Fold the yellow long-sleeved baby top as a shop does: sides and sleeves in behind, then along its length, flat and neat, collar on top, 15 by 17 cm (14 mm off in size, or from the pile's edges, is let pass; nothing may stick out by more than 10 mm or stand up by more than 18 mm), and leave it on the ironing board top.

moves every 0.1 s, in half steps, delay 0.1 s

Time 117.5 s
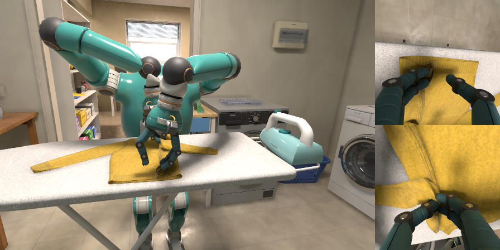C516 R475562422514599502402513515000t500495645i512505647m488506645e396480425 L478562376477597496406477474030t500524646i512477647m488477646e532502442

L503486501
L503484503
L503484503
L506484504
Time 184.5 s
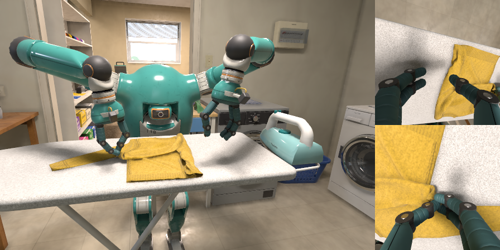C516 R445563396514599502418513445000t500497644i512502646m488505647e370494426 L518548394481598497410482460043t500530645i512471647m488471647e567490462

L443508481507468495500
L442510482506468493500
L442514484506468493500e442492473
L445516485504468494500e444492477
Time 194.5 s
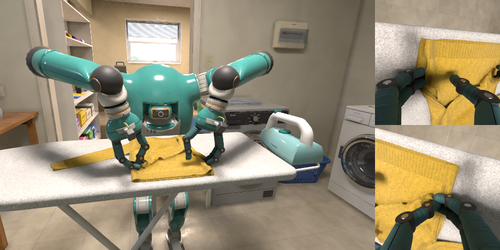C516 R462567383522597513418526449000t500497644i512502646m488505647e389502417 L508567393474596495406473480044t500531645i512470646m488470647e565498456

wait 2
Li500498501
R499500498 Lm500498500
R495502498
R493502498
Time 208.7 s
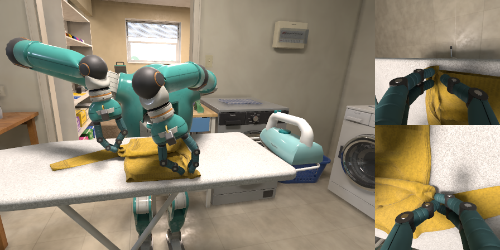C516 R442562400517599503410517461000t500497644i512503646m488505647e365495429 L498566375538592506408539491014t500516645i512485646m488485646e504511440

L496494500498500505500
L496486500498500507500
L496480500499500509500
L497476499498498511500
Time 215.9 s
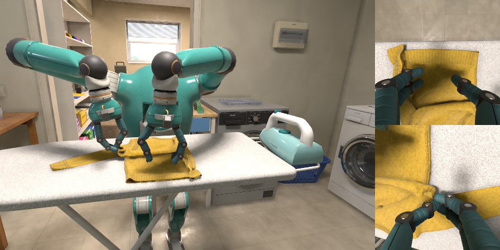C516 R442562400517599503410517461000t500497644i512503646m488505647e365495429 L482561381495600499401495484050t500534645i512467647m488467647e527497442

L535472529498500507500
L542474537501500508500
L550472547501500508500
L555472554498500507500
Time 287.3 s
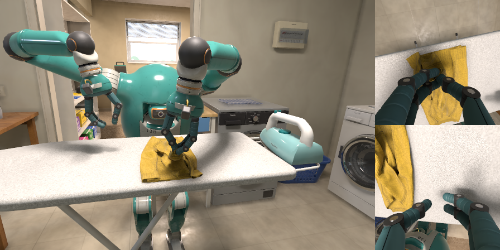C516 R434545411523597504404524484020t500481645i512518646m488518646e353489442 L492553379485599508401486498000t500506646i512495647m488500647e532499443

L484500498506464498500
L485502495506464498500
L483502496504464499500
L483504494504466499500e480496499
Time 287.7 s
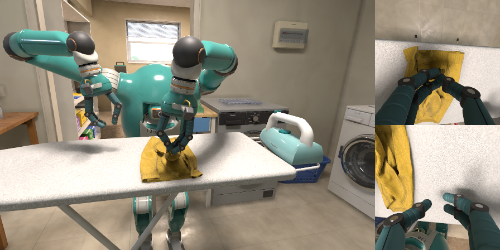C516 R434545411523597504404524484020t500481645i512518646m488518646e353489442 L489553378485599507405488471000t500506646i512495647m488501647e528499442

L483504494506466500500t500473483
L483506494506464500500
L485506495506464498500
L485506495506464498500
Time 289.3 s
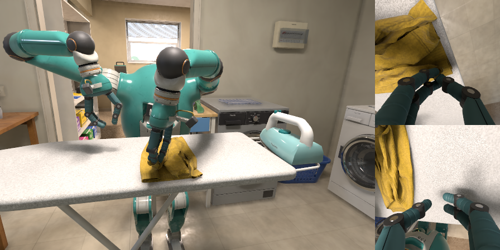C516 R434545411523597504404524484020t500481645i512518646m488518646e353489442 L478559374482598506479502402000t500506645i512495647m488502646e516504440

L497504499504480499500
hold
hold
hold
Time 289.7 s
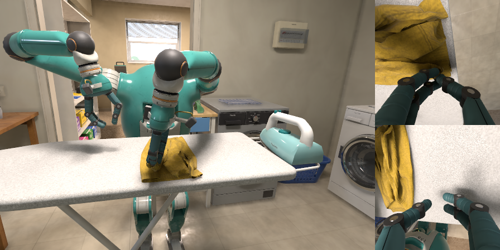C516 R434546411523597504404524484020t500481645i512518646m488518646e353489442 L478560374482598506494505400000t500506645i512495648m488502646e515504440

L500504500500498500500
L500508500
L501512502500498500500
L501512502500498500500
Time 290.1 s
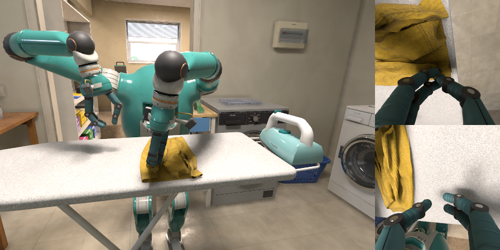C516 R434546411523597504404524484020t500481645i512518646m488518646e353489442 L478561374482598506495505400000t500506645i512495648m488502646e515504440

L503512501500496500500
L503512501
L501512502502498499500
L501510502
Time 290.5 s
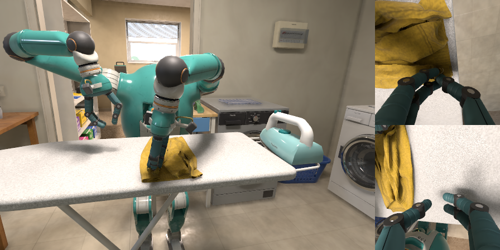C516 R434545411523597504404524484020t500481645i512518646m488518646e353489442 L478563374482598506497505400000t500506645i512495648m488502646e517504440

L500506500500498500500
L502502499
hold
hold
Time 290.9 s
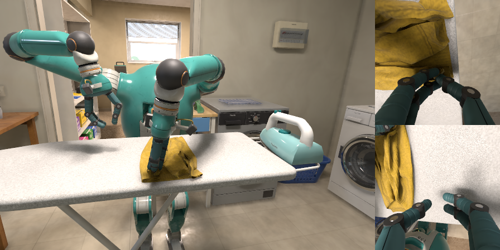C516 R434545411523597504404524484020t500481645i512518646m488518646e353489442 L478565374482598506498505400000t500506645i512495648m488502646e518505440

hold
L499498498498500501500t500476485i500522488m500516490
Lt500488492i500511493m500504495
L500496496496500500500t500503499i500496498m500489500
L502496493495500498500t500510500i500491499m500486500
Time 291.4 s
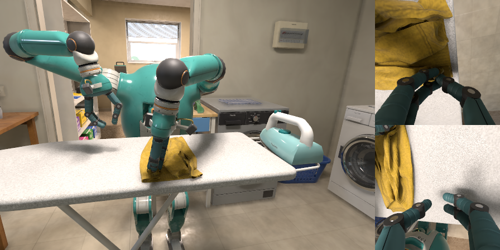C516 R434545411523597504404524484020t500481645i512518646m488518646e353489442 L478564374482598505498504400000t500506645i512494647m488502646e518504440

L502496493493498498500t500512502i500491500m500483502
L501498491491498499500t500510501m500488501
L503496490491498499500t500503500i500497500m500495500
L500498489491500499500
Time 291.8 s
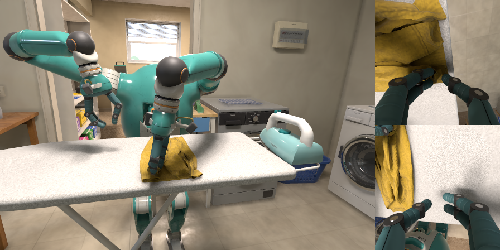C516 R434545411523597504404524484020t500481645i512518646m488518646e353489442 L479564372483599499499498400016t500517646i512485647m488484647e520502440

L501498487491500499500m500501500
L502500482491500499500t500499500
L503500480490498497500
L505500479490498497500
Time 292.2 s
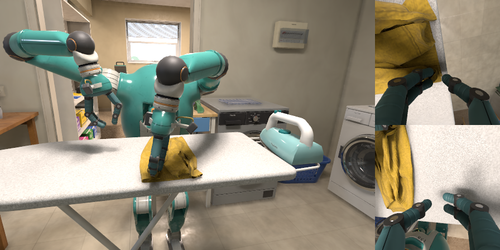C516 R434545411523597504404524484020t500481645i512518646m488518646e353489442 L479563369484598492499492400015t500516645i512485646m488484646e521501441

L503496480492500501500
L504494481495500504500
L504484488498500505500
L504474494497502503500
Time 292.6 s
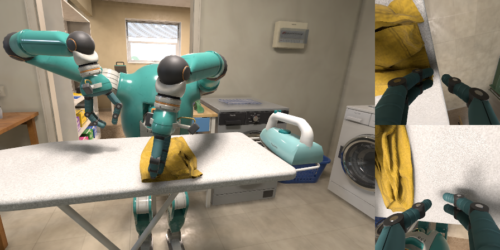C516 R434546411523597504404524484020t500481645i512518646m488518646e353489442 L480562364483598487499487401014t500516645i512485646m488485646e520502440

L504468499496512501500
L503470503496524500500
L507472506496530500500
L510472509496532500500
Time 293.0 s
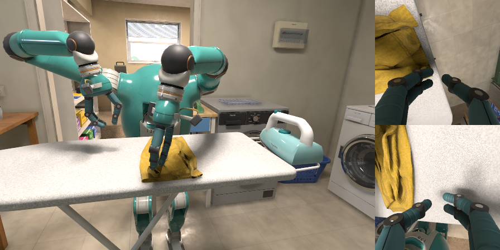C516 R434545411523597504404524484020t500481645i512518646m488518646e353489442 L480557364481597487491485402014t500516645i512485646m488485646e520501441

L513470512496530500500e516476507
L515472518496530500500
L523476526495530498500
L530482533495530498500
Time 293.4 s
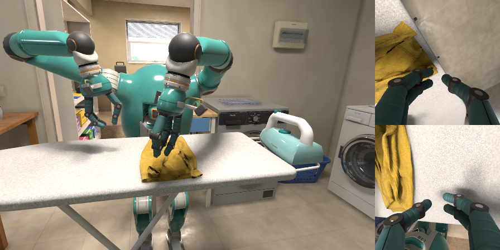C516 R434546411524597504404524484020t500481645i512518646m488518646e353489441 L483550368478597489466481408014t500516645i512485646m488485646e525496443

L541484544496530500500
L550486558496530500500
L558488568494530500500
L561490575494532500500
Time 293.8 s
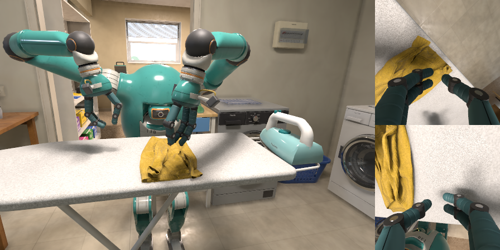C516 R434546411524597504404524484020t500481645i512518646m488518646e353489442 L493547378477597490446478419014t500516645i512485646m488485646e540489448

L560494573496532500500
L554496569496530500500
L548498563496530500500
L544500558496530500500e556496545
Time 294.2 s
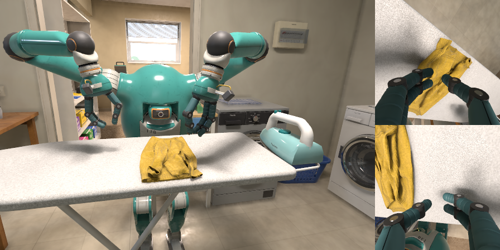C516 R434546411524597504404524484020t500481645i512518646m488518646e353489442 L505545394474596491429475434014t500516645i512485646m488485646e560485460

L540502553496530500500
L537500550494530500500
L533504547494530500500
L529502542494530500500
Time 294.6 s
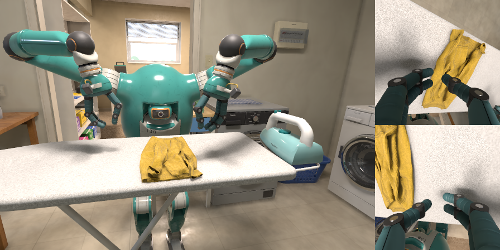C516 R434546411524597504404524484020t500481645i512518646m488518646e353489442 L513546405472596492416472453014t500516645i512485646m488485646e572486469

L527502537496530500500
L524504534494530500500
L520504531494530500500
L516504526494528500500
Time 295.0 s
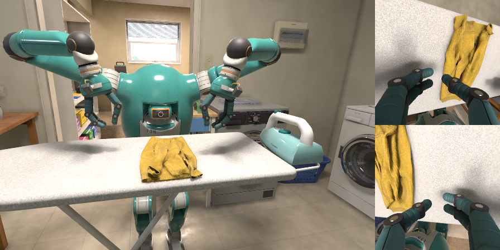C516 R434546411524597504404524484020t500481645i512518646m488518646e353489442 L519546413471595494408470474014t500516645i512485646m488485646e579488477

L508502514496518501500
hold
hold
hold
L480502493500500496500t500505500i500495500m500495500
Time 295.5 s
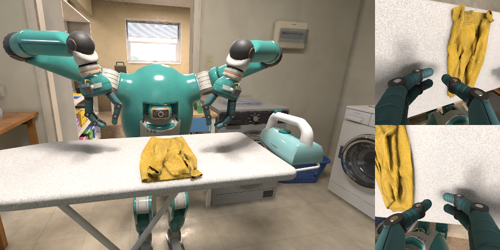C516 R434546411524597504404524484020t500481645i512518646m488518646e353489442 L520547416469595495406469485014t500516645i512485646m488485646e582490479

L459502484501502491500e462480463
L444502477500502489500
L439504474500502489500
L434508474501502491500
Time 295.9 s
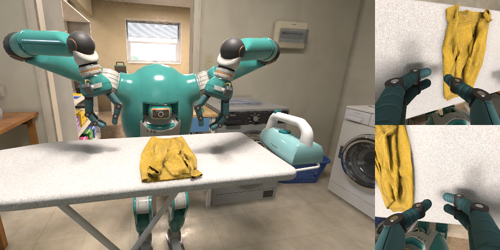C516 R434546411523597504404524484020t500481645i512518646m488518646e354489441 L513547413474597496404474486023t500521645i512480646m488480646e576487473

L434510474501502491500
L434512474501502491500
L435514476500504489500e431492456
L441518480500504489500e434494461
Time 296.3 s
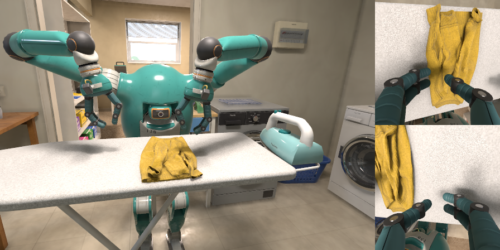C516 R434545411523597504404524484020t500481645i512518646m488518646e354489441 L499549407481598497403481488024t500521645i512480646m488480646e563485462

L446520482501502491500e438498466
L450528483501502491500
L455534483501502491500
L468536489500502489500
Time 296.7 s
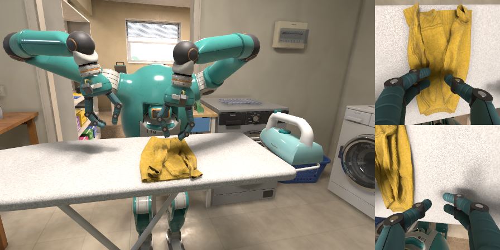C516 R434545411523597504404524484020t500481645i512518646m488518646e353489441 L487554403489599498401489490024t500521645i512480646m488480646e549485454

L481532495501502491500
L490526497500502496500
L497522499
L500518500
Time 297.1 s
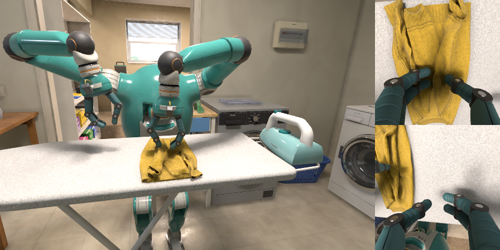C516 R434545411523597504404524484020t500481645i512518646m488518646e353489441 L482561401495600499401495491024t500521645i512480646m488480646e541488449

L500512500
L500506500
hold
hold
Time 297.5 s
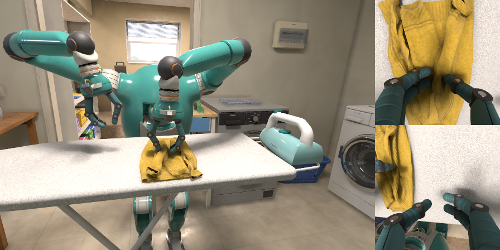C516 R434545411523597504404524484020t500481645i512518646m488518646e353490441 L482563401495600499401495491024t500521645i512480646m488480646e541489449

hold
L498500501t500495500i500504500m500505500
L496502500
L496502500t500495500i500504500
L496500500t500495500i500504500m500505500
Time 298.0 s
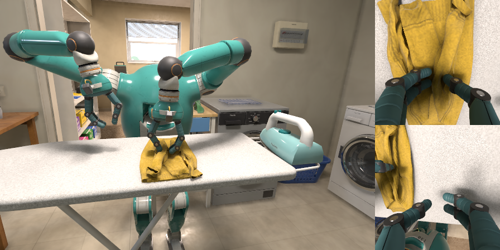C516 R434545411523597504404524484020t500481645i512518646m488518646e353490441 L482564401495600499401495491018t500518645i512482646m488483646e541489449

L495500498t500495500i500504500m500505500
L495500498t500495500i500504500m500505500
L496500500t500495500i500504500m500505500
L496500500t500495500i500504500m500505500
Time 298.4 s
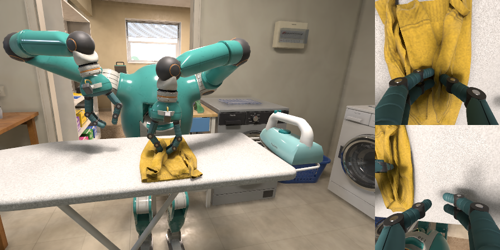C516 R434546411523597504404524484020t500481645i512518646m488518646e353490441 L481564401495600499401495491007t500512645i512487646m488488647e540489448

L496500500t500495500i500504500m500505500
L496500500t500495500i500505500m500505500
Lt500495500i500505500m500505500
Lt500494500i500506500m500506500
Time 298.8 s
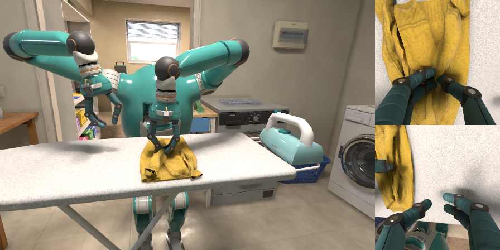C516 R434545411523597504404524484020t500481645i512518646m488518646e353490441 L480564401495600499401495491000t500507646i512490647m488492647e540489448

Lt500498499i500506499m500507499
Li500508499
Lt500491496i500506497m500508496
Lt500479490i500513493m500515492
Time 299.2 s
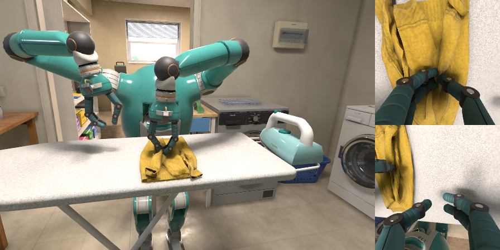C516 R434545411523597504404524484020t500481645i512518646m488518646e353490441 L480564401495600499401495491000t500508647i512494648m488495648e540489448

Lt500471483i500520489m500521488
Lt500469480i500522487m500524486
Lt500470481i500522488
L498498501499500498500
L496494500m500523487
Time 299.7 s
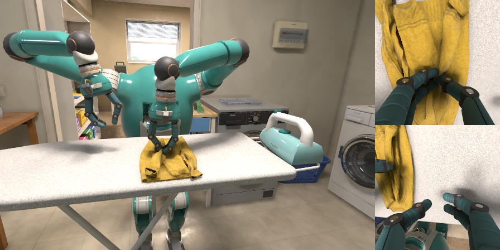C516 R434546411523597504404524484020t500481645i512518646m488518646e353490441 L480564401495600499401495491000t500506646i512494647m488496647e540489448

L493492498501500497500
L491490499501500497500
L489488498500500496500
L489486498500500496500
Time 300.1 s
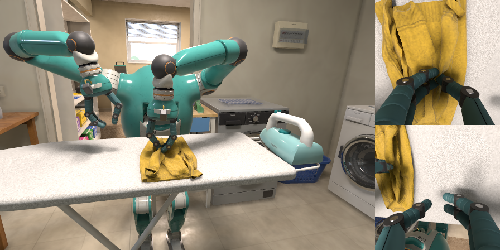C516 R434546411523597504404524484020t500481645i512518646m488518646e353490441 L479562401497600499400497491000t500505646i512494647m488496647e537489448

L491488499500500496500
L493490498500500496500
L496494500
hold
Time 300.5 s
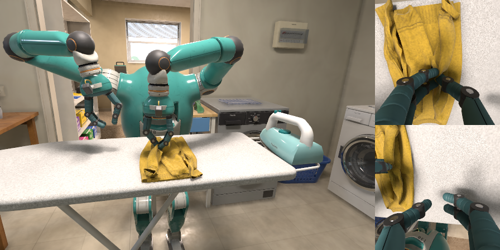C516 R434545411523597504404524484020t500481645i512518646m488518646e353490441 L477560400500600500400500491000t500505646i512494647m488496647e534488447

hold
L500500500
hold
L498498501
L498492501501498497500
L496488501500496496500
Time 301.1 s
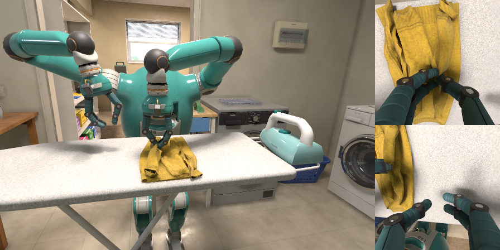C516 R434546411523597504404524484020t500481645i512518646m488518646e353490441 L476559400500600500400500491000t500505646i512494647m488496647e533487447

L494490502500496496500
L493492503500496496500
L493492503502498493500
L490494502501498491500
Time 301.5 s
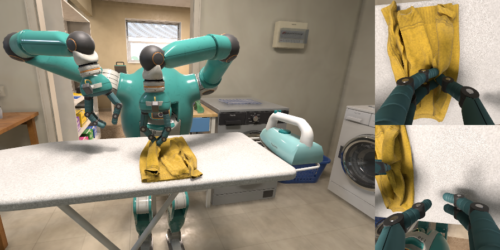C516 R434546411523597504404524484020t500481645i512518646m488518646e353490441 L475557401504600500401504488000t500505646i512494647m488496647e530486448

L487500501501500491500
L485506499503500490500
L484510498502500489500
L482514498502500489500
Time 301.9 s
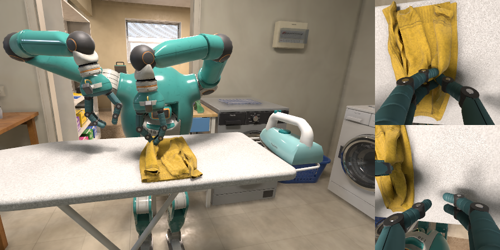C516 R434545411523597504404524484020t500481645i512518646m488518646e353490441 L472557401511599502401511488000t500505646i512494647m488496647e524486447

L484516498502500489500
L486516497502500489500
L488514496500500489500
L490512497501500491500
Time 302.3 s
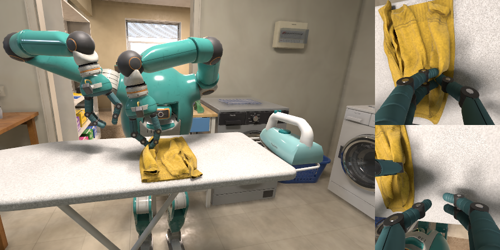C516 R434546411523597504404524484020t500481645i512518646m488518646e353490441 L469560400520598503403520488000t500505646i512494647m488496647e516489445

L492512497501500491500
L492512497501500491500
L495512498502500493500
L497508497500500496500
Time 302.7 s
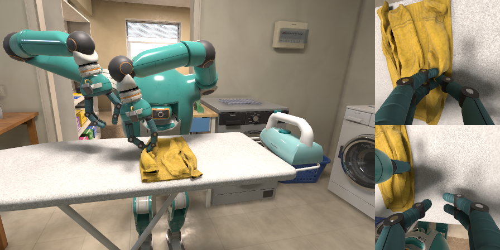C516 R434546411523597504404524484020t500481645i512518646m488518646e353489441 L468562400526596504404526488000t500505646i512494647m488496647e509492445

hold
hold
hold
hold
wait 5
